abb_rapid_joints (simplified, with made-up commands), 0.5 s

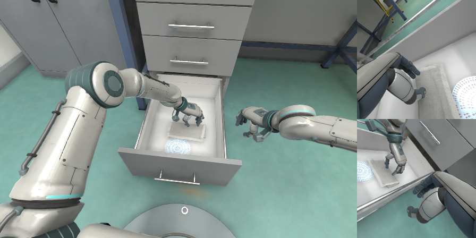R joints 142 54 26 123 -101 -27 53, 519 -155 276, 8 5 -100, 86 49 9, 33, tips 15 24 122, 21 72 123, 4 71 123, -12 72 120, -28 74 108. L joints 109 6 20 71 38 -34 -85, 606 35 139, -1 0 -100, -36 93 0, 33, tips 15 -23 122, 21 -72 123, 4 -72 123, -13 -72 119, -28 -73 108. Torso joints 136. Camera 124 14 786, 61 12 -79, 19 -98 0
T_ROB_R: MoveAbsJ [142.1,53.7,25.6,123.3,-101.2,-27.2,52.7], v10, fine, tool0;
T_ROB_R: g_MoveTo 33.0;
T_ROB_R: Set_thumb [15.2,23.5,121.7];
T_ROB_R: Set_index [20.9,71.5,122.9];
T_ROB_R: Set_middle [4.2,71.4,123.1];
T_ROB_R: Set_ring [-12.4,71.7,119.6];
T_ROB_R: Set_little [-27.9,73.5,107.8];
T_ROB_L: MoveAbsJ [109.0,6.1,20.0,71.1,37.6,-34.4,-85.4], v10, fine, tool0;
T_ROB_L: g_MoveTo 33.4;
T_ROB_L: Set_thumb [15.1,-23.2,121.8];
T_ROB_L: Set_index [21.0,-71.5,123.1];
T_ROB_L: Set_middle [4.0,-71.7,123.0];
T_ROB_L: Set_ring [-12.9,-72.1,119.4];
T_ROB_L: Set_little [-27.7,-73.4,107.8];
Set_torso [136.2];

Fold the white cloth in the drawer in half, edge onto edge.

T_ROB_R: MoveAbsJ [142.3,53.1,25.3,122.8,-99.3,-26.9,51.3], v10, fine, tool0;
T_ROB_R: Set_thumb [15.3,23.5,121.7];
T_ROB_R: Set_index [20.7,72.2,122.4];
T_ROB_R: Set_little [-27.9,73.7,107.9];
T_ROB_L: MoveAbsJ [101.6,0.7,22.2,55.6,35.2,-51.1,-83.3], v150, fine, tool0;
T_ROB_L: Set_thumb [15.2,-23.3,121.9];
T_ROB_L: Set_index [20.9,-72.1,123.6];
T_ROB_L: Set_middle [3.9,-71.8,123.0];
T_ROB_L: Set_little [-27.7,-73.7,108.2];
